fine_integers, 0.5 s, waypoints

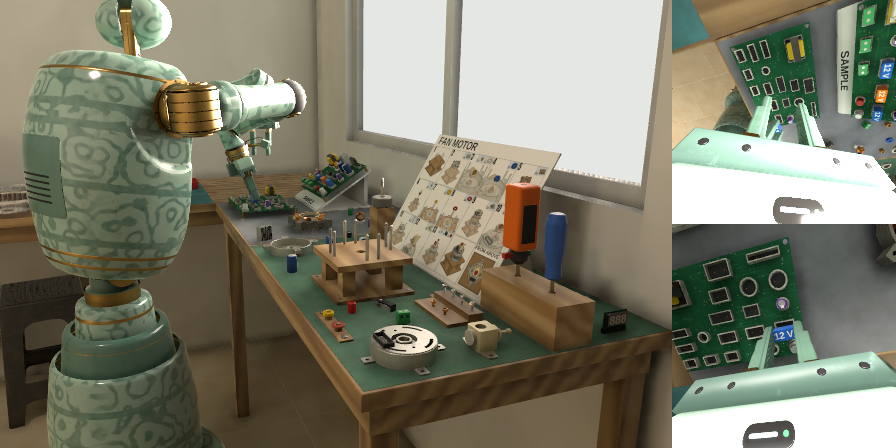R 494 39 65, 28 -16 -95, -49 -87 0, 27. L 598 115 179, 0 1 -100, 53 -85 -1, 34. Base. Camera -635 -1240 389, 74 63 -24, 65 -76 -1
49440,3921,6517,29213,-7656,4824,2660,59793,11489,17947,-30125,-8650,-39,3421,0,0,0

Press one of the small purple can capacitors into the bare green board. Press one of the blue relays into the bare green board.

49882,3641,5284,29215,-7627,4770,100,59791,11491,17931,-30143,-8572,-45,3421,15,20,-1
